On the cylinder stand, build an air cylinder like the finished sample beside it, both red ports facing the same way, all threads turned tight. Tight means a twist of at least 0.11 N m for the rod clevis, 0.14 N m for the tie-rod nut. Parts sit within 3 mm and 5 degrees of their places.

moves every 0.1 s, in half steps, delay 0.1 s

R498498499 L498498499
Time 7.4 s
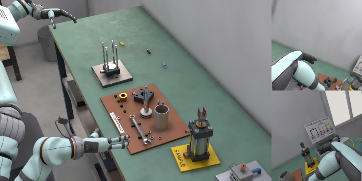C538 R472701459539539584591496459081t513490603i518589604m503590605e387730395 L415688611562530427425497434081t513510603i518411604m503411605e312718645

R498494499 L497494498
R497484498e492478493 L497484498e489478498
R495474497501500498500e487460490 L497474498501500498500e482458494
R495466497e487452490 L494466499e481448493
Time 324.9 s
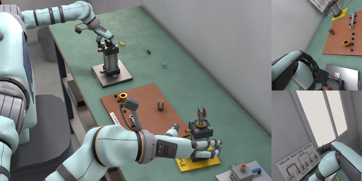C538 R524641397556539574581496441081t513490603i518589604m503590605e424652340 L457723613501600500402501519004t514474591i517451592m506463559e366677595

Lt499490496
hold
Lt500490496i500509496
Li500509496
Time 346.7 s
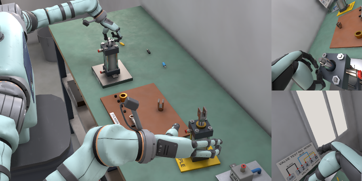C538 R524641397556539574581496441081t513490603i518589604m503590605e424652340 L463722629501600501402501518009t515476590i516448591m506462559e379678597

Lt500490497i501510497
Lt498491497i501509497
hold
Li502508496
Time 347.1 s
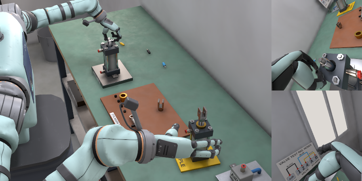C538 R524641397556539574581496441081t513490603i518589604m503590605e424652340 L463722628501600501402501518004t518474590i515452591m506462559e379678597

Lt497492497
hold
Lt496491497
Li501508496
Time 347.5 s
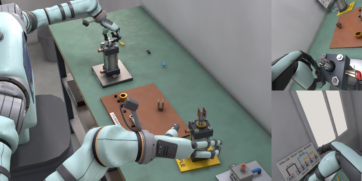C538 R524641397556539574581496441081t513490603i518589604m503590605e424652340 L463722628501600501402501518003t517473591i517453591m506462559e379678596

hold
Lt498490496i501508496
Lt495499499i503501499
Lt494501499i504498500
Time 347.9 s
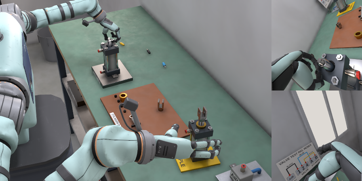C538 R524641397556539574581496441081t513490603i518589604m503590605e424652340 L463722628501600501402501518002t513472591i520454591m506462559e379678596

Lt495502499i504495500
Lt498502499i501495500
Lt504502500i497495500
Lt508502500i492497500
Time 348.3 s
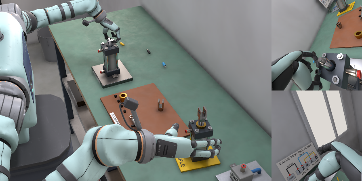C538 R524641397556539574581496441081t513490603i518589604m503590605e424652340 L463722629501600501402501518005t508474590i524452591m506462559e379678597

Lt510501500i492498500
Lt507499500i495501500
Lt503496499i498505499
Lt501492498i501509498
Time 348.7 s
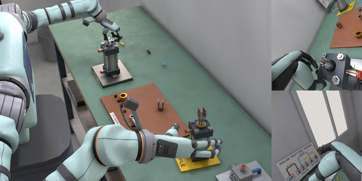C538 R524641397556539574581496441081t513490603i518589604m503590605e424652340 L463722629501600501402501518009t516476590i516448591m506462559e379678597

Lt500490497i502510497
Lt498492497i501508497
hold
Lt497492497i501507496
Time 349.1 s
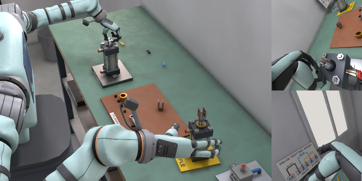C538 R524641397556539574581496441081t513490603i518589604m503590605e424652340 L463722629501600501402501518004t518474591i516452591m506462559e379678597

Li502508496
Lt497491497
Li502508496
Lt498490496
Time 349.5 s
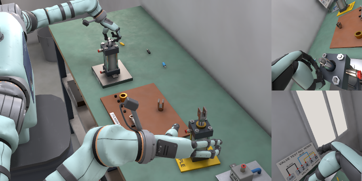C538 R524641397556539574581496441081t513490603i518589604m503590605e424652340 L463722629501600501402501518004t515473591i517452591m506462559e379678597

Lt498490496
hold
Lt497500500i503499500
Lt496501499i503497500
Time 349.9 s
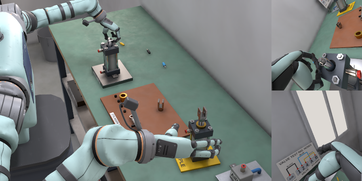C538 R524641397556539574581496441081t513490603i518589604m503590605e424652340 L463722629501600501402501518002t511473591i521454591m506462559e379678597

Lt497502499i503496500
Lt502502499i499496500
Lt507502500i495496500
Lt510502500i491497500
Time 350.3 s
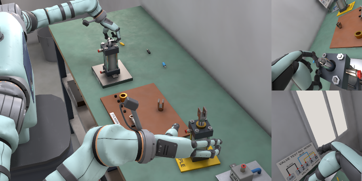C538 R524641397556539574581496441081t513490603i518589604m503590605e424652340 L463722629501600501402501518006t508474590i524450591m506462559e379678597

Lt508501500i493499500
Lt505498499i497503499
Lt501493498i500508498
Lt500490498i501511497
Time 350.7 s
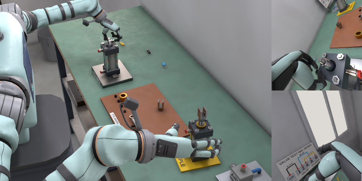C538 R524641397556539574581496441081t513490603i518589604m503590605e424652340 L463722629501600501402501518008t517476590i515448591m506462559e379678597

Lt498492498
hold
Lt498492497i502508496
Lt497491496
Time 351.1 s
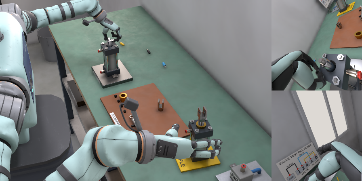C538 R524641397556539574581496441081t513490603i518589604m503590605e424652340 L463722628501600501402501518005t517474591i515452592m506462559e379678597

hold
Lt497490496i502508495
Li502509496
Lt498490496
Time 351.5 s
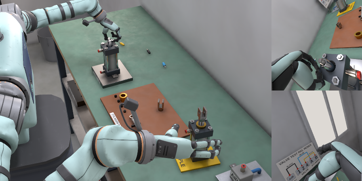C538 R524641397556539574581496441081t513490603i518589604m503590605e424652340 L463722628501600501402501518004t514474591i518452591m506462559e379678597

hold
Lt498499500i501500500
Lt497501500i502496500
Li502495500
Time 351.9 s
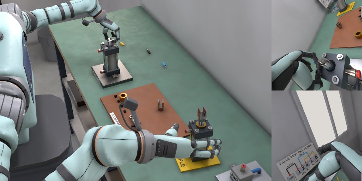C538 R524641397556539574581496441081t513490603i518589604m503590605e424652340 L463722628501600501402501518002t510473591i522455591m506462559e379678597

Lt500502499i501495500
Lt505502499i496496500
Lt509502500i492497500
Lt509502500i492498500
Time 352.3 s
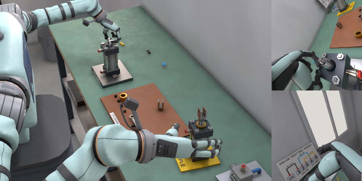C538 R524641397556539574581496441081t513490603i518589604m503590605e424652340 L463722629501600501402501518006t508474591i524450591m506462559e379678597

Lt506499499i495501499
Lt503495498i499506498
Lt500491497i501510497
Lt498491498i502510497
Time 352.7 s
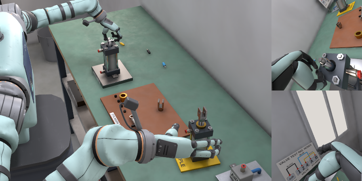C538 R524641397556539574581496441081t513490603i518589604m503590605e424652340 L463722629501600501402501518008t518476590i515448591m506462559e379678597

Li501508497
Lt497492497
Lt498491497i501508496
Lt497491496
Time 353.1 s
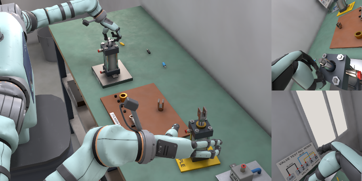C538 R524641397556539574581496441081t513490603i518589604m503590605e424652340 L463722628501600501402501518005t517474591i516452591m506462559e379678597

hold
Lt498490496i502509496
Lt498490496
Lt499490496
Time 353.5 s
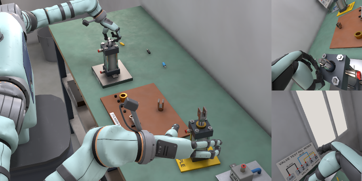C538 R524641397556539574581496441081t513490603i518589604m503590605e424652340 L463722628501600501402501518004t514474591i518452591m506462559e379678597

Lt497498500i501501500
Lt497500500i502498500
Lt496501499i502496500
Lt499502499i502495500
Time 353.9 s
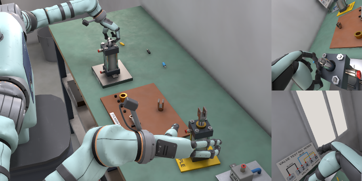C538 R524641397556539574581496441081t513490603i518589604m503590605e424652340 L463722628501600501402501518002t510473591i522454591m506462559e379678597

Lt503502499i498495500
Lt508502500i494496500
Lt509502500i491498500
Lt508500500i494500500
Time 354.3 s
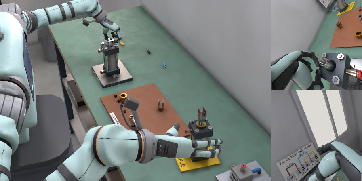C538 R524641397556539574581496441081t513490603i518589604m503590605e424652340 L463722629501600501402501518007t510475590i523449591m506462559e379678597

Lt504497499i497504499
Lt501492498i500509498
Lt499490498i501511497
Lt498492498
